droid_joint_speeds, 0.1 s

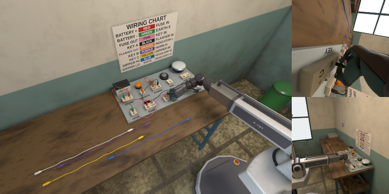R joints -10 85 124 62 -67 -152, 709 288 52, 69 46 -56, -58 82 -3, 0, tips 18 35 105, 19 59 104, 7 33 71, -8 30 65, -18 31 57. Torso joints 527. Base. Camera 119 691 841, 61 -23 -76, -38 -92 -3

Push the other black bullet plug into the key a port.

[0.00, 0.00, 0.000, 0.00, 0.00, 0.00, 0.94, 0.000, 0.009, -0.008, -0.010, 0.008, -0.006, -0.010, 0.010, 0.050, 0.001, 0.000, 0.029, 0.000, 0.000, 0.000, 0.000, 0.000, 0.000, 0.00]
